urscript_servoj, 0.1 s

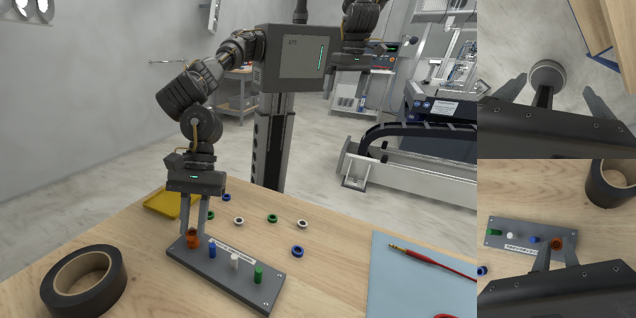R joints 67 38 -43 40 -61 -41 87, 734 -531 57, 44 -19 -88, -39 -92 0, 24. L joints 137 -9 -126 100 -39 39 -159, 457 -26 257, 0 0 -100, 0 -100 0, 110. Torso joints 751. Camera 1084 -534 390, -86 23 -45, 25 97 3
servoj([1.1717, 0.6568, -0.7431, 0.7021, -1.0606, -0.7137, 1.5215]) # right
rq_move(200) # right
servoj([2.3937, -0.1506, -2.1971, 1.7395, -0.6796, 0.6854, -2.7680]) # left
rq_move(0) # left
set_torso([0.751])

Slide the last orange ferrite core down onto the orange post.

servoj([1.1658, 0.6586, -0.7419, 0.7125, -1.0613, -0.7161, 1.5278]) # right
rq_move(221) # right
